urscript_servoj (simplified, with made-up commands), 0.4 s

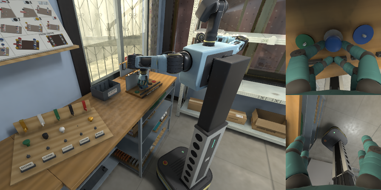R joints 124 84 -113 132 -80 96 1, 347 -302 271, 0 0 -100, -68 -73 0, 112, tips 19 -66 131, 19 66 131, -19 66 131, -19 -66 131. L joints 82 29 -105 77 -93 69 -28, 527 144 60, 0 0 -100, 21 -98 0, 27, tips 19 21 131, 19 -22 131, -19 -8 127, -19 9 128. Torso joints 825. Base. Camera -462 758 676, 73 -45 -52, -52 -85 0
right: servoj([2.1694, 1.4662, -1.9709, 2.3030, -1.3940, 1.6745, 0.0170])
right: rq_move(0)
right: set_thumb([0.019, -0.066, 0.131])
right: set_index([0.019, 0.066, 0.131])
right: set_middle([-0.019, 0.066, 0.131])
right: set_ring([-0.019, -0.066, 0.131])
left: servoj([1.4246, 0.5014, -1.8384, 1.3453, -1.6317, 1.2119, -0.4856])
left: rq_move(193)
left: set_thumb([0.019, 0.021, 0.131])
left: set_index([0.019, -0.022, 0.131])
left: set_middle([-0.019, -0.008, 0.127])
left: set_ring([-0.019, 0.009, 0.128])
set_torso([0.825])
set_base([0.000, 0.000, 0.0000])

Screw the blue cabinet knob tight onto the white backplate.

right: servoj([2.1688, 1.4639, -1.9714, 2.3003, -1.3940, 1.6737, 0.0163])
left: servoj([1.4187, 0.5251, -1.8361, 1.3103, -1.6175, 1.2078, -1.6212])
left: rq_move(227)
left: set_thumb([0.019, 0.013, 0.129])
left: set_index([0.019, -0.008, 0.127])
left: set_middle([-0.019, -0.007, 0.126])
set_base([0.000, 0.000, -0.0001])
